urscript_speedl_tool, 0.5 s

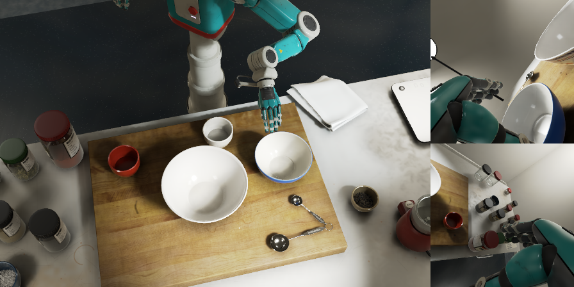R -198 780 879, 0 100 0, -54 0 -84, 63, tips 10 -8 81, 14 69 82, 3 70 83, -8 70 80, -19 69 68. L 106 1076 732, 6 87 -48, -10 49 87, 63, tips 10 8 81, 14 -69 82, 3 -70 83, -8 -70 80, -19 -69 68. Camera 1248, -2 85 53, 100 2 0

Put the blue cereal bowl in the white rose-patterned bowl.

speedl(in_tool([-0.001, 0.000, 0.001, 0.00, 0.00, 0.00]), a=5) # right
rq_move(0) # right
set_thumb([0.000, 0.000, 0.000]) # right
set_index([0.000, 0.000, 0.000]) # right
set_middle([0.000, 0.000, 0.000]) # right
set_ring([0.000, 0.000, 0.000]) # right
set_little([0.000, 0.000, 0.000]) # right
speedl(in_tool([-0.042, 0.031, -0.011, 0.20, -0.09, -0.14]), a=5) # left
rq_move(0) # left
set_thumb([0.000, 0.000, 0.000]) # left
set_index([0.000, 0.000, 0.000]) # left
set_middle([0.000, 0.000, 0.000]) # left
set_ring([0.000, 0.000, 0.000]) # left
set_little([0.000, 0.000, 0.000]) # left
